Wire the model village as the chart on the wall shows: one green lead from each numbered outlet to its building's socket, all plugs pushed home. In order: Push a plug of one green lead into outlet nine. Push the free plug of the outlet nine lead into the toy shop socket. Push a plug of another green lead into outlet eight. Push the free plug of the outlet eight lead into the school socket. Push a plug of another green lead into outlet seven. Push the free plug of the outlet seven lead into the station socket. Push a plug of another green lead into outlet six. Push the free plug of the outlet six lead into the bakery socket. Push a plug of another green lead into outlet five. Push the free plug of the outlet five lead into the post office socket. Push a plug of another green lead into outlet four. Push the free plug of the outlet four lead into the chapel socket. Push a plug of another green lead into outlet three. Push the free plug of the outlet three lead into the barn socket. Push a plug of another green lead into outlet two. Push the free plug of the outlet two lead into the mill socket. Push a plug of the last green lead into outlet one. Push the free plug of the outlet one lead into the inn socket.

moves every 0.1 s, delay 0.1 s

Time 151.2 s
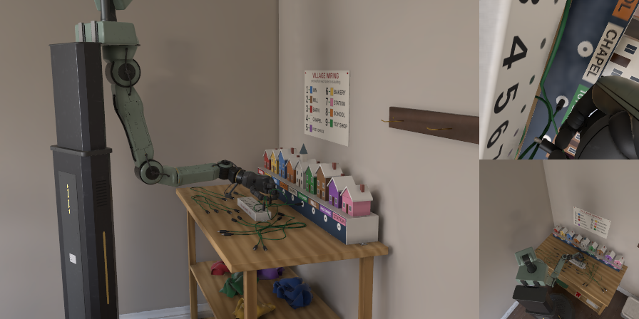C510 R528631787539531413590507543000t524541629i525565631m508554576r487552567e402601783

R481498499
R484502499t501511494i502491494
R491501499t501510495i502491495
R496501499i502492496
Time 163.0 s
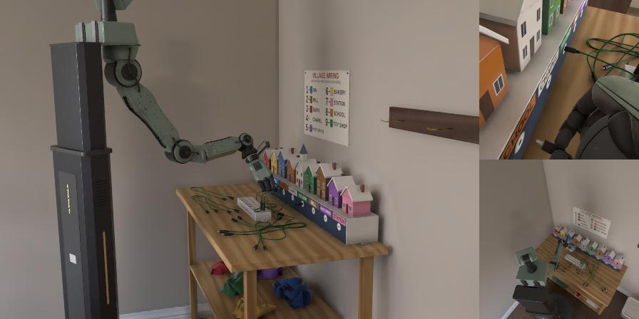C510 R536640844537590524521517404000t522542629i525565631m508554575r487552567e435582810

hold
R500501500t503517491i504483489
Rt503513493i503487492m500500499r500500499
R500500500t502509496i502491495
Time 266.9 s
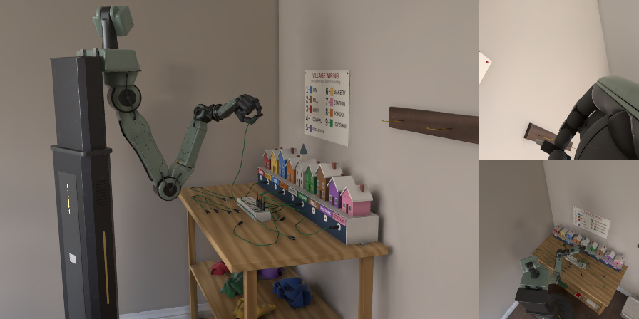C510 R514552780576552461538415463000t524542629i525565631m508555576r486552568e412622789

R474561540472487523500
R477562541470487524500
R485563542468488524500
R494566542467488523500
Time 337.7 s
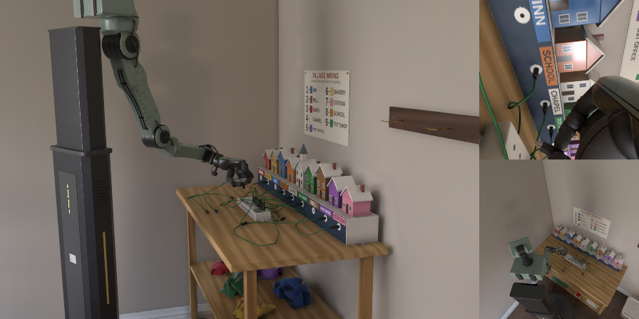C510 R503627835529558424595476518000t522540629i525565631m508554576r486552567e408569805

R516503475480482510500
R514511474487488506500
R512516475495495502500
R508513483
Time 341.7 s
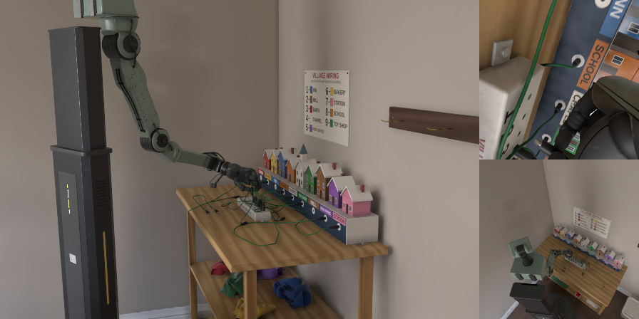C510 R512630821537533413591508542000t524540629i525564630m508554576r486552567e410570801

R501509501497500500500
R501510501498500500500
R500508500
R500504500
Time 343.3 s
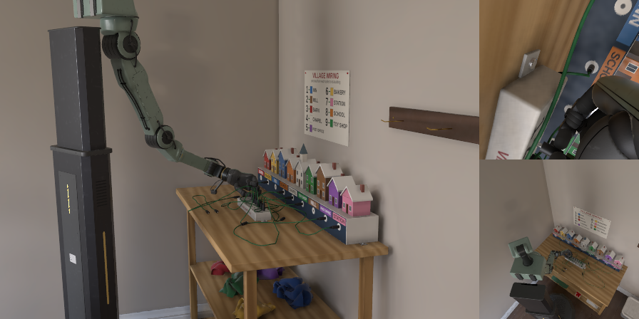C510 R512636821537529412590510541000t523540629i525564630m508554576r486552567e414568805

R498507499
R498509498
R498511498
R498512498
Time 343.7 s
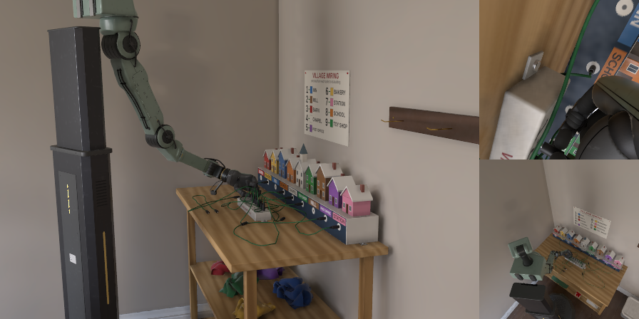C510 R512638821537529412591510541000t522540629i525564630m508554576r486552567e415567806

R498511498
Rt504520489i504483489
hold
hold
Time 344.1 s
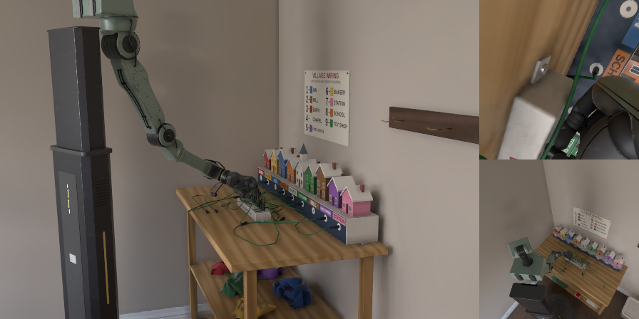C510 R511639821537529412591510541000t520540629i525565630m508554576r486552567e416566807

hold
R498504498t504515492i503486491
R498501498t502505498i501495498
R499500498499500500500t500499500i500500499
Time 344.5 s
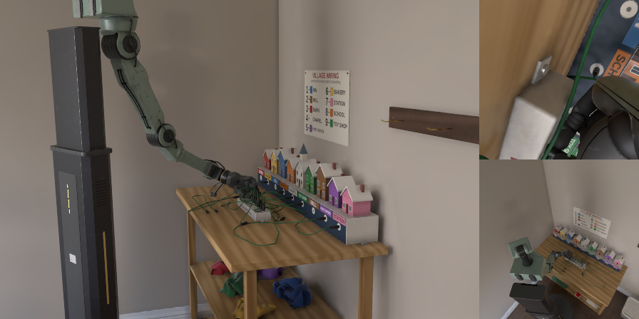C510 R511639821537530412590510541000t519540629i525565631m508554576r486552567e415567806

Ri500501500
Rt500499500
Rt500498500i500501500
R499500501t500496500i499503500
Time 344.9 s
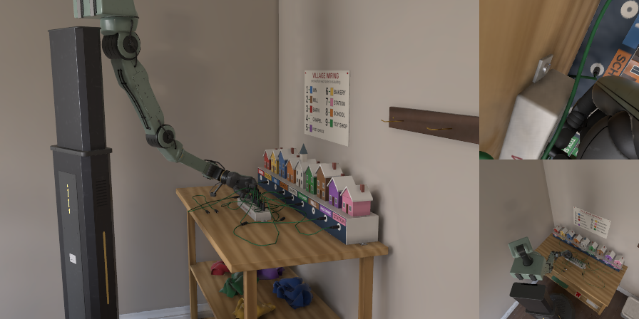C510 R511639821537529412590510541002t519539629i525566631m508554576r486552567e414567806

R497499506t501494500i499509500m500499504r500499503
R492495515t502492500i498513499m500499507r500499506
R488490524501501500500m500500507r500499507
R486483530506504498500t502498500i499505500m500500507r500499507
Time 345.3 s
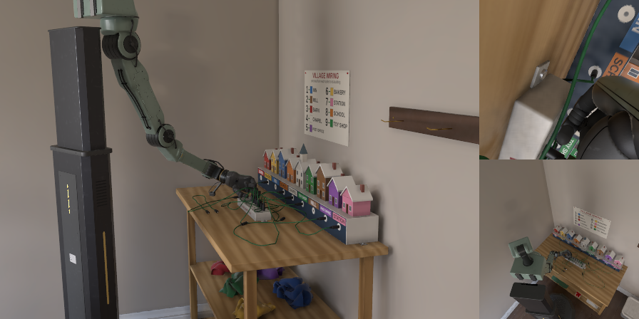C510 R509638826537529412590510541014t520532629i523577630m508553581r487550572e414566809

R485478531512507497500t501501500m500500506r500499506
R486483526519511495500t501502500m500499505r500498505
R487491520524514493500m500499503r500499503
R489495517525515493500t500501500m500500502
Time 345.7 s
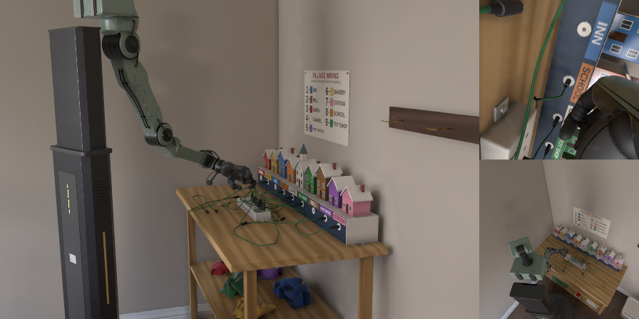C510 R502631838529546416595496530015t522532629i523580631m508553588r487548579e411566812

R490497514525516493500t500501500
R490498513525516493500
R490499512526515493500
R490500511526515493500
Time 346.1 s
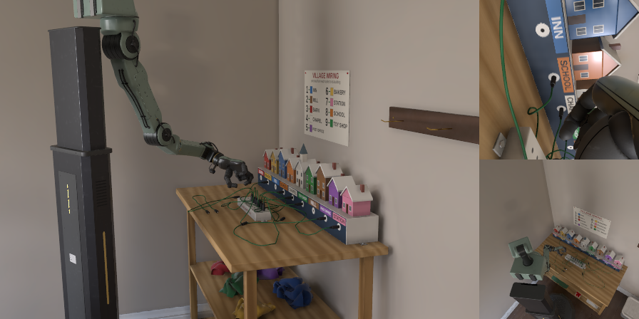C510 R497631846518574435598478502014t522533629i523580631m508553589r487548580e410567811

R490500510525515493500
R490501510525515493500
R489501510525515493500
R489501510525515493500
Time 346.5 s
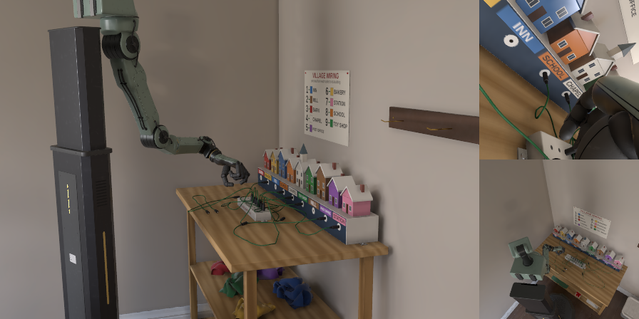C510 R492632852516592465591472469014t522533629i523580631m508553589r487548580e406569807

R489502510525515493500
R488504510525515493500
R487505511526515493500
R486507513526515493500
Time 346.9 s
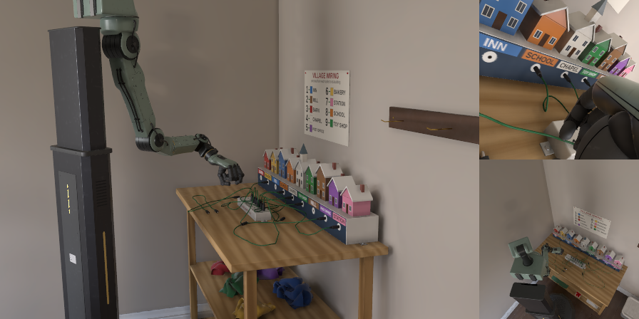C510 R487634858523597498577480440014t522533629i523580631m508553589r487548580e402572802

R486509514525514493500
R487514512521512494500
R490518510516509495500
R494516505508505498500
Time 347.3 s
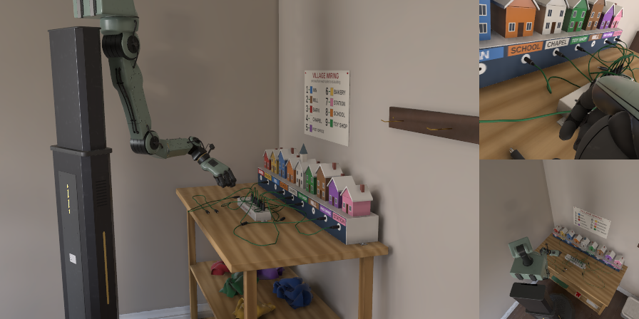C510 R482639865535590525562497422014t522533629i523580631m508553589r487548580e398573799

R498511502
R500505500501500500500
hold
R500500499
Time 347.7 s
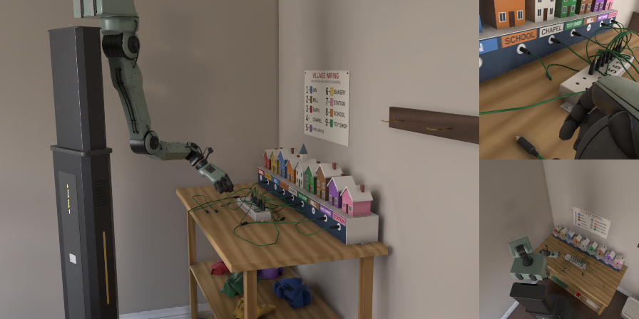C510 R481643866538588528560500420014t522533629i523580631m508553589r487548580e398573799

hold
R501500501
R506502503
R512505505
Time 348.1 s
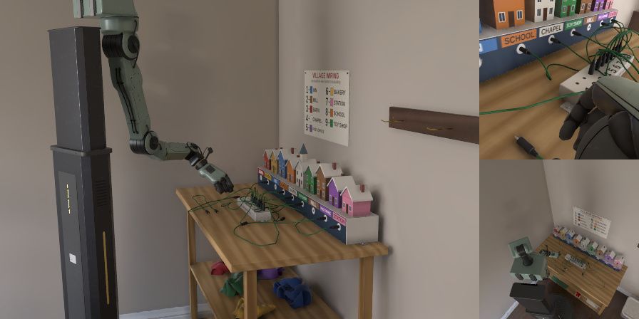C510 R482643866537588528560500420014t522533629i523580631m508553589r487548580e399573800

R519509509499501500500
R524512512500502500500
R519515509
R509517504
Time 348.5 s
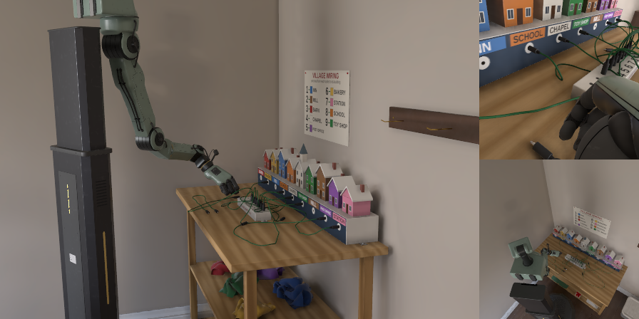C510 R491647870538588527559500419014t522533629i523580631m508553589r487548580e406568809

R503513500
R500507500
hold
R500501500
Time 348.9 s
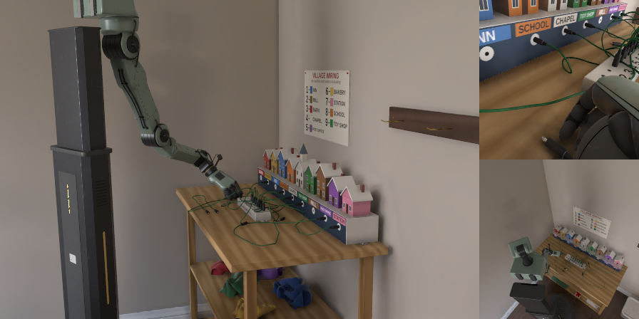C510 R492652871538588527559500419014t522533629i523580631m508553589r487548580e408567812

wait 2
Rt500501500i500498500
R500502500t500504500i501495500
hold
Rt500504500i501495500
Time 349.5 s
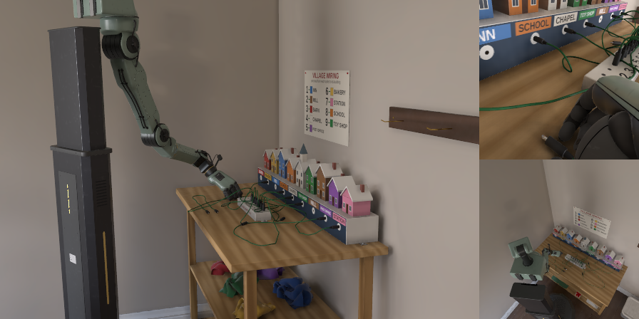C510 R492652871538588528559500419010t523536628i524576631m508553589r487548580e408567812

Ri500495500
Ri500495500
Rt499502500i500495500
Rt499503500i500495500
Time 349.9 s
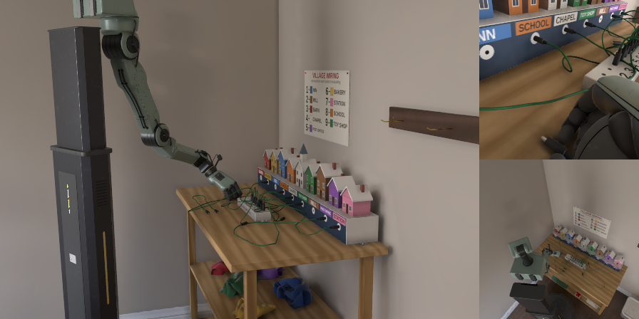C510 R492652871538588528559500419004t523538628i524570631m508553589r487548580e408567812

Ri500495500
Rt500504500i501495500
Rt500503499i501497498r500500499
Rt501510495i502491494m500500497r500500497
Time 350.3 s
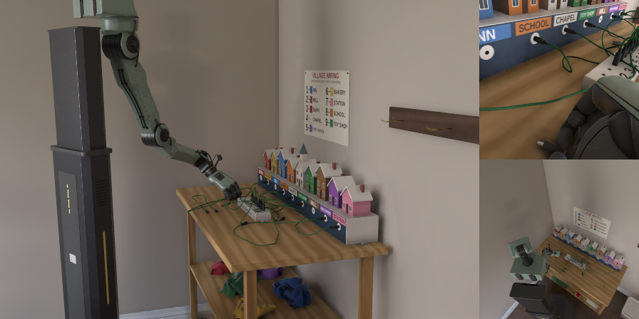C510 R492652871538588528559500419000t523540628i525566631m508553589r487548580e408567812

Rt502516491i503485489m500500496r500500496
Rt502517491i503484489
Rt502516493i503484491m500500496r500500497
Rt502518492i503482490m500500496r500500497
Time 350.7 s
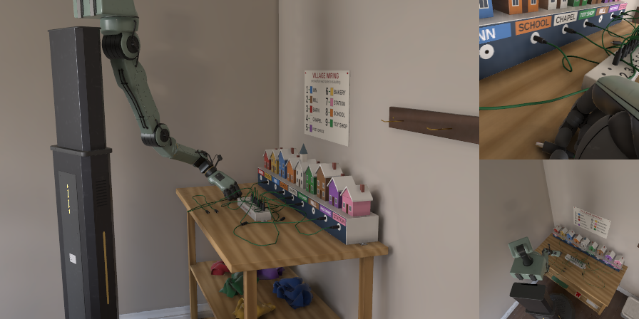C510 R492653871538588527559500419000t523542627i525566630m508553585r487548575e408567812

Rm500500496r500500497
Ri504483489m500500496r500501497
Rm500500496r500501497
R500499499
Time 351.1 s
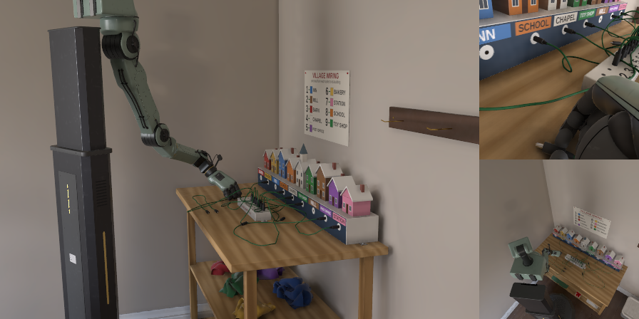C510 R492652871538588527559500419000t522542628i525565631m508553580r487549571e408567812

R500495499i504483488m500500497r500501497
R500486500t503516491i504484489m500501497r500501497
R500480501t502512494i503488492m500501497r500501497
R500482500t502508496i502491494r500501498
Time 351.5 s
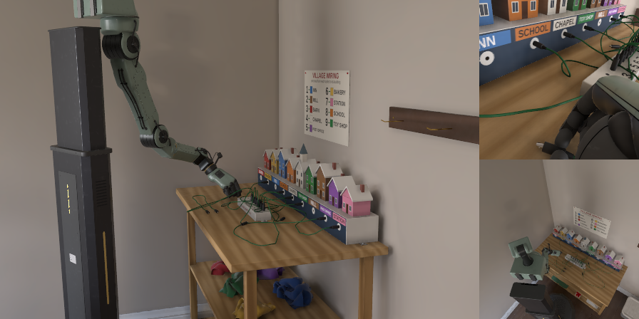C510 R492647870538588527559500419000t522542628i525565631m508554576r487551568e406568809

R500489500t502510495i502489493r500502499
R500495500t502510496i502490494
Rt502508497i502492496
hold
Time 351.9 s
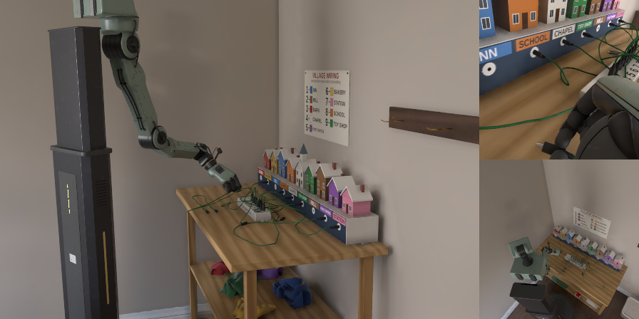C510 R492644870538588527559500419000t523542628i526565631m508554575r487552567e406569808

Ri501492495
Rr500499500
hold
hold
